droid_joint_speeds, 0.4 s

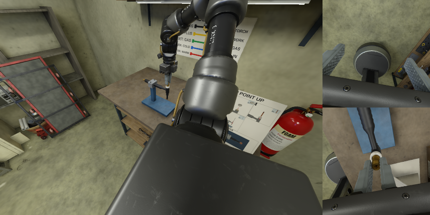R joints -1 134 -36 106 -43 33 -58, 299 -660 1081, 1 -1 -100, -27 -96 1, 15. L joints 120 -3 -127 59 -72 44 150, 627 86 1104, 0 0 -100, 0 -100 0, 110. Torso joints 742. Base. Head -66 43. Camera 84 -76 1443, 30 -67 -68, -91 -41 0

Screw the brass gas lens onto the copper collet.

[0.08, -0.13, 0.12, -0.03, -0.26, -0.06, 1.28, 1.00, 0.00, -0.01, 0.00, -0.01, 0.00, 0.01, 0.00, 0.00, 0.000, 0.000, 0.000, 0.000, 0.00, 0.00]
